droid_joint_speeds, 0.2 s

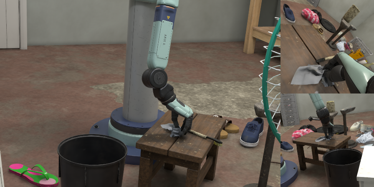R joints -37 111 -13 51 -93 -47 28, 378 334 285, 0 0 -100, -43 90 0, 0, tips 15 41 125, 22 52 126, 3 46 125, -13 47 121, -28 49 109. Camera 1919 831 995, -86 -38 -33, -42 90 7

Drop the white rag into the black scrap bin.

[0.05, 0.01, -0.06, 0.05, -0.09, -0.12, -0.17, 1.00, 0.000, 0.000, 0.000, 0.000, 0.000, 0.000, 0.000, 0.000, 0.000, 0.000, 0.000, 0.000, 0.000, 0.000, 0.000]
